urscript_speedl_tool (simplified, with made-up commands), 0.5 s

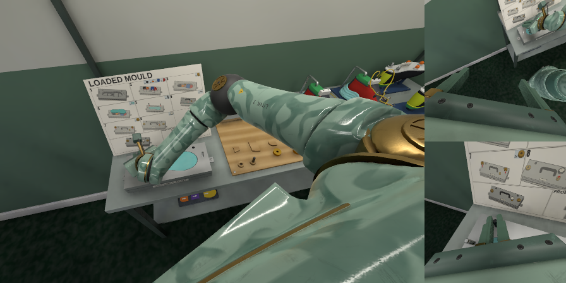R -281 541 358, -55 57 61, 73 -1 68, 9. L -449 190 -16, -15 83 54, 88 36 -30, 110. Base. Head -37 52. Camera 589, 0 79 62, 100 0 0

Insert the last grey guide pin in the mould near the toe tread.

right: speedl(in_tool([0.001, 0.001, -0.002, 0.00, 0.01, 0.00]), a=5)
right: rq_move(195)
left: speedl(in_tool([0.000, 0.000, 0.000, 0.00, 0.00, 0.00]), a=5)
left: rq_move(0)
set_base([0.000, 0.000, 0.000])
set_head([0.00, 0.00])
